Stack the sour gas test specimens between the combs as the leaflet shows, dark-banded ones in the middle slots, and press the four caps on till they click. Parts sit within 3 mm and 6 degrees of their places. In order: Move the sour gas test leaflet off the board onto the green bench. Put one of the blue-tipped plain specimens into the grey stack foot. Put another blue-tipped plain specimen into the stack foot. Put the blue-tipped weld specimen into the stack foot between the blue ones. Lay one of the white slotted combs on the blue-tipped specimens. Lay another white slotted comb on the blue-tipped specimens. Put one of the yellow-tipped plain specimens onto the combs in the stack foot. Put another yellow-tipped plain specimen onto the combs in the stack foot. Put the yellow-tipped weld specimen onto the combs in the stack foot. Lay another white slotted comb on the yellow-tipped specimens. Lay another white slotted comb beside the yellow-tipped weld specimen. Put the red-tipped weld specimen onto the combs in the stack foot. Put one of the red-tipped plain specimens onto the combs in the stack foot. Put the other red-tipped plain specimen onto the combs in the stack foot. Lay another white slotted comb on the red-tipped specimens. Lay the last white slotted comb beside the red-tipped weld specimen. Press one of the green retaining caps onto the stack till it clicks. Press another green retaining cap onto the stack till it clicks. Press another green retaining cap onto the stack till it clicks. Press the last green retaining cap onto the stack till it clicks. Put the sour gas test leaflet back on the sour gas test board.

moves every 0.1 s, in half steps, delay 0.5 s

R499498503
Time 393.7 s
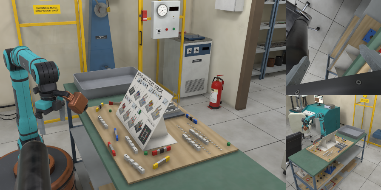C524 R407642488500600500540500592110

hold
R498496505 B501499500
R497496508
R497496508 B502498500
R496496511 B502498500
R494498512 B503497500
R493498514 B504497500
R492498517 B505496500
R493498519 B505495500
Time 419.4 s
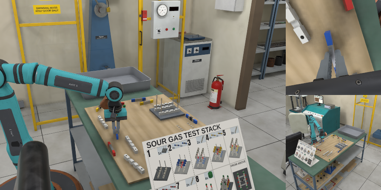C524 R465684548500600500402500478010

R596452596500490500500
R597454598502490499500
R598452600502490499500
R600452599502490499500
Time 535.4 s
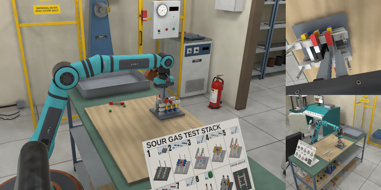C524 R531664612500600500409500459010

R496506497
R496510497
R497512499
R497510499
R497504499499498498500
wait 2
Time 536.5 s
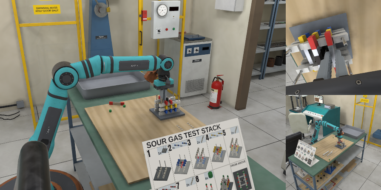C524 R530667612500600500409500459010

hold
R497484499
R496462500
R486440504502496499500
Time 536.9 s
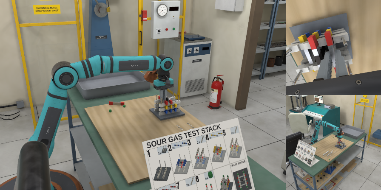C524 R530667612500600500409500458018

R469428510502490499500
R446434521500478500513
R419452534500468500500
R395472545500458500500
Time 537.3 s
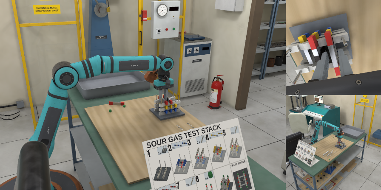C524 R530667612500600499409500458022

R381486552500452500500
R373494554500448500500
R369500555500448500500
R367510556500448500500
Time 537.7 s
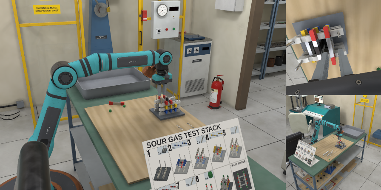C524 R527658613500600500411500454030

R368518558501446502500
R368528558501446502500
R368538558501446502500
R367548556501448502500
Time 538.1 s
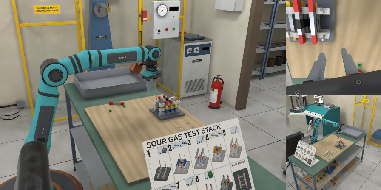C524 R510655621501600500425500434035

R367552556501446502500
R374556553501450502500
R387554547500454500500
R410554538500464500500
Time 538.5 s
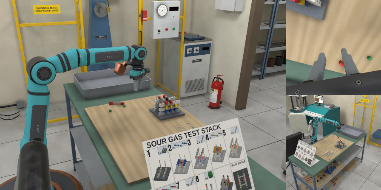C524 R490657630501600500447500415035

R439554525500476500500
R465546514501486502500
hold
hold
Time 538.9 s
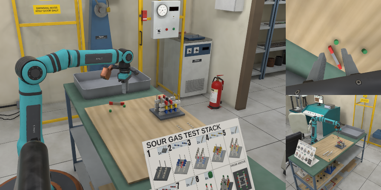C524 R470666639500600500473500404035

hold
R496498500
hold
hold
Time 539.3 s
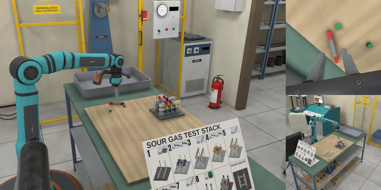C524 R459674644501600499489500401035

hold
R496512500
R494528501
R494546501
R494554501
R496550500
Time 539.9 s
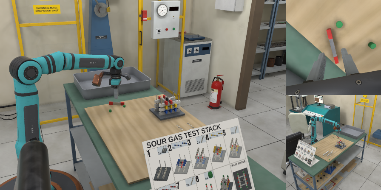C524 R458676644500600500491500400035

R497540499
R497524499
hold
hold
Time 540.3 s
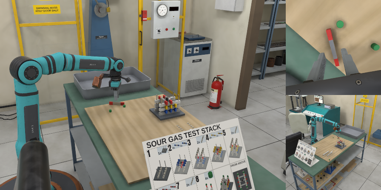C524 R457681644500600500491500400035

hold
R497498499500500500466
hold
hold
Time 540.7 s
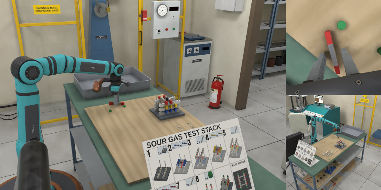C524 R457687644500600500491500400035

hold
hold
hold
R499486498
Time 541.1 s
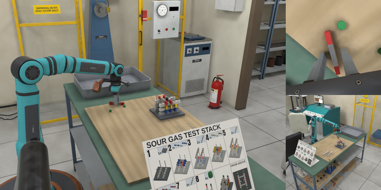C524 R457688644500600500491500400022

R500462500
R509438496502504499500
R524418491502510499500
R551414482500518500500
R581420475500528500500
R606428467499536498500
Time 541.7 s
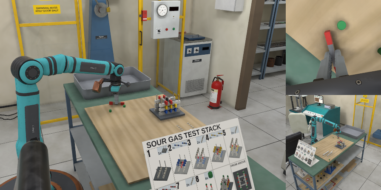C524 R457687644500600500491500400010

R622436462499542498500
R629436459499546498500
R632438457499546498500
R634436456499548498500
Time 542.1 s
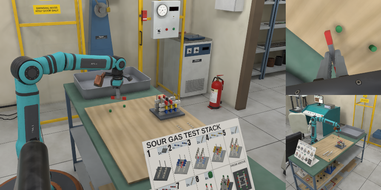C524 R462675643500600500485500401010

R635436458499546498500
R637440457499548498500
R637444457499548498500
R641454456499548498500
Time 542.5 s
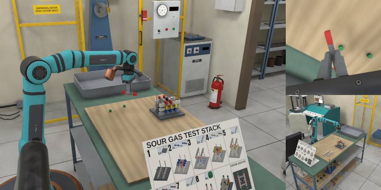C524 R481666638500600500463500407010

R642468455499548498500
R642488455499550498500
R642510455499550498500
R631528458501546497500
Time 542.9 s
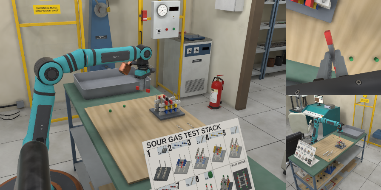C524 R502656631500600500441500420010

R611540463501538497500
R582548472499528498500
R551552482499518498500
R526546490500510500500
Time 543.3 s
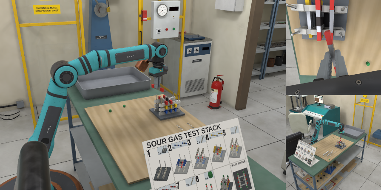C524 R525652625500600500421500438010

R509528496
hold
hold
hold
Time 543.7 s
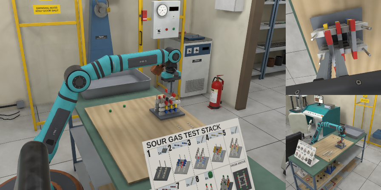C524 R543659619500600500410500456010

hold
hold
R496498500
R496500500
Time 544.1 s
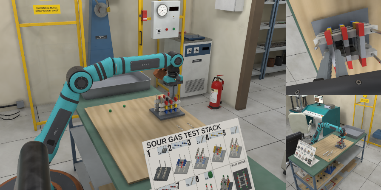C524 R545664619500600500409500458010

R496504502
R496506502
R496510500
R497510499
R497508499
hold
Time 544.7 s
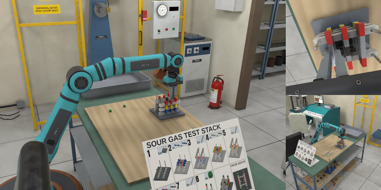C524 R545664619500600500409500458010

hold
hold
hold
R497500499500500500512
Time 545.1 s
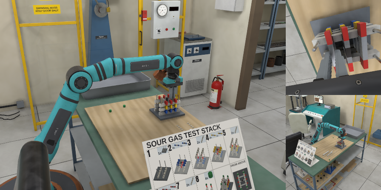C524 R545667619500600500409500458010

hold
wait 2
R497492499
R496474497
R497450495
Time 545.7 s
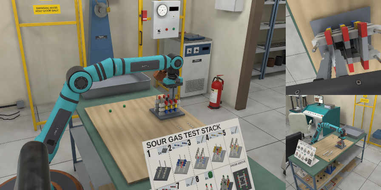C524 R545667619500600500409500458013

R500426482
R503416465499500498517
R509432436
R512458408
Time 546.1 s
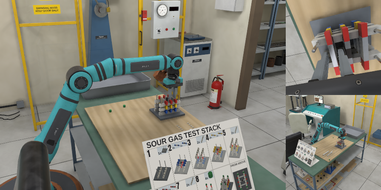C524 R545667619500600500409500458022

R518488383500500500500
R520510369
R521524362
R521528357
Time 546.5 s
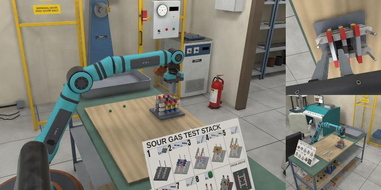C524 R545657616500600500409500458022

R521532357
R521532357
R521532357
R521530357
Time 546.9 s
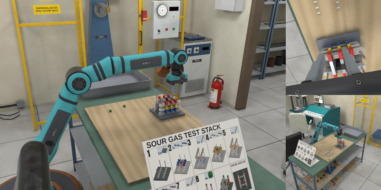C524 R549655599500600500409500458039

R521530357
R523530356
R521532357
R522532359
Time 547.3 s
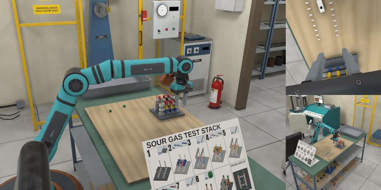C524 R552661577500600500409500458039

R518534374
R514534394
R509538425
R505538454
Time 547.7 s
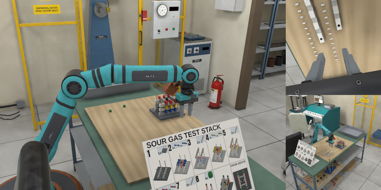C524 R556666554500600500409500458039

R501530475
hold
hold
hold
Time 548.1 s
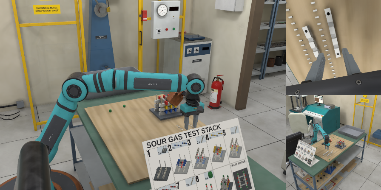C524 R560672535500600500409500458039

hold
R498510501
R500526500
R500544500
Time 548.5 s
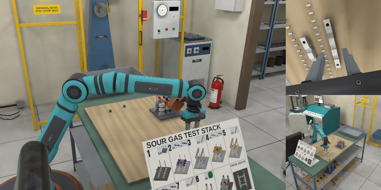C524 R560677531500600500409500458039

R499552498
R497550499
R497540499
R497524499
hold
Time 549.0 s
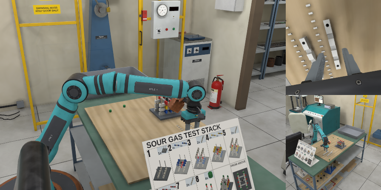C524 R561678531500600500409500458039

hold
hold
R497498499502500499462
hold
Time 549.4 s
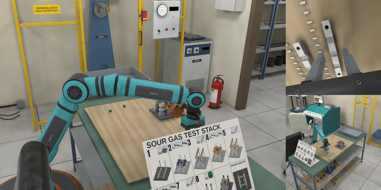C524 R561686531500600500409500458039

hold
R497496499500500500500
hold
hold
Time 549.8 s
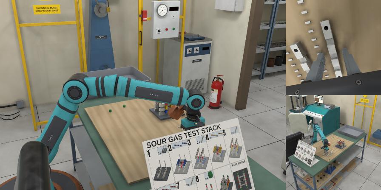C524 R561688531500600500409500458039

R497484499
R497464499
R494434507500504500500
R493408519500510500500
R488392536500522500500
R483386557500534500500
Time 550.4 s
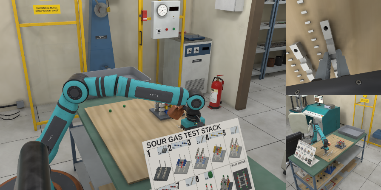C524 R561688531500600500409500458014

R479392572500542500500
R477402582500546500500
R476416584500548500500
R476430584500550500500
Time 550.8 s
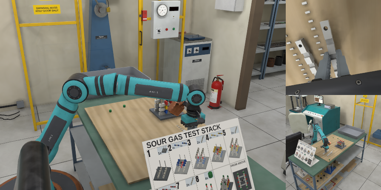C524 R560681532500600500408500460014

R476446584502550499500
R474460585502550499500
R475472587502550499500
R475482587500550500500
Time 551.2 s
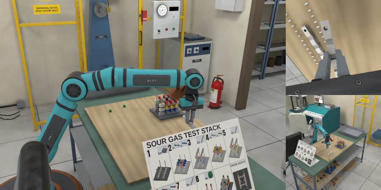C524 R558664542500600500402500479014

R475490587500550500500
R474494585500550500500
R476496584502550499500
R474496585502550499500
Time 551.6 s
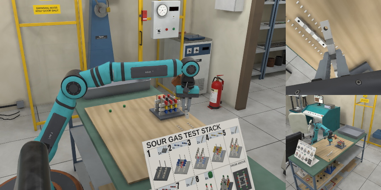C524 R555655555500600500400500506014

R477498586500550500500
R475498587500550500500
R477496586500550500500
R475496587499550498500
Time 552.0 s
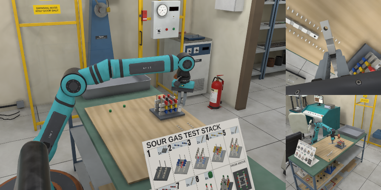C524 R551653569500600499406500533014

R474496585501550497500
R474496585502550499500
R477496582502548499500
R479496576500544500500
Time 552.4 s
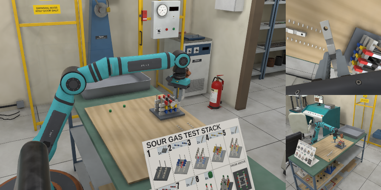C524 R547653582500600500418500558014

R482502564500536500500
R486510544500526500500
R490512527
R493508512
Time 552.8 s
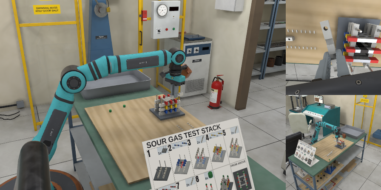C524 R544653596500600499437501578014

hold
hold
hold
R497496499500502500500
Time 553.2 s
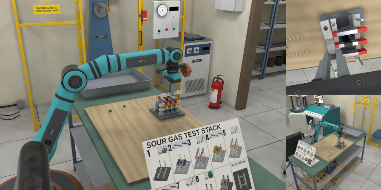C524 R541654607500600499455501589014

hold
hold
hold
R497500499
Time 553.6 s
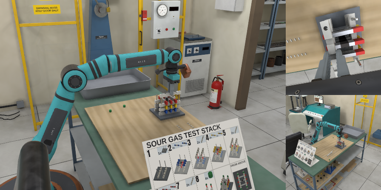C524 R541655609500600500458500591014

R497504499
R497510499
R497514499
R497526499
R497534499
R497536499
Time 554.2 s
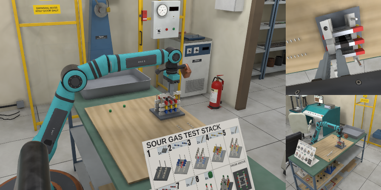C524 R541655609500600500458500591014

R497528499
R497518499
hold
hold
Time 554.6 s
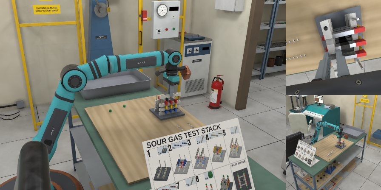C524 R541659609500600500458500591014

hold
hold
R497498499500500500511
hold
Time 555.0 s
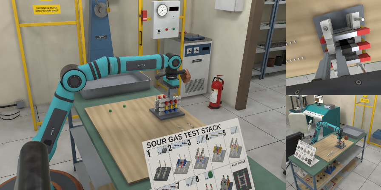C524 R541664609500600500458500591014

hold
hold
R497494499
R497478499
R498462496502502499500
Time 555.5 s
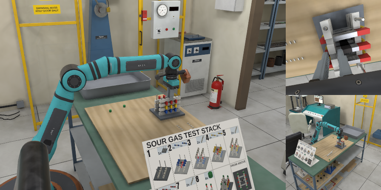C524 R541664609500600500458500591025

R502460486502508499500
R509468472500518500500
R518482454500530500500
R527490441500540500513
R533494429500546500500
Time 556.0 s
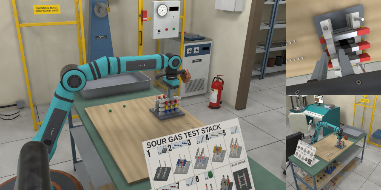C524 R541663609500600500458500591025

R534496422500550500500
R535496419499552498500
R535496419499554498500
R535496419499554498500
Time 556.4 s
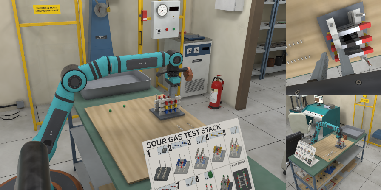C524 R543658604500600500468500595025

R537496418500552500500
R537498418500552500500
R537498418500552500500
R535496419497552499500
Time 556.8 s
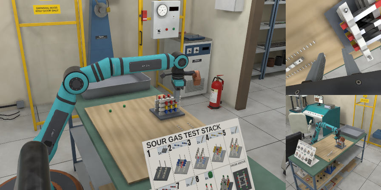C524 R549658593500600500495500600038

R535498419497552499500
R536502421498552501500
R537510418500554500500
R537518418500554500500
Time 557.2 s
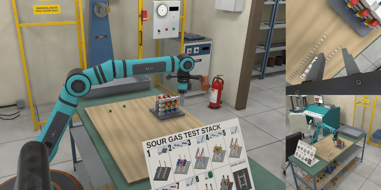C524 R555658580500600501523499597038

R537524418499554498500
R535536419499552498500
R535546419500552500500
R533554425500548500500
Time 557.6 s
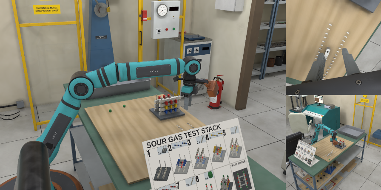C524 R561658568500600500550500587038

R529556431500544500500
R523560450498532501500
R513556467497522499500
R505538482
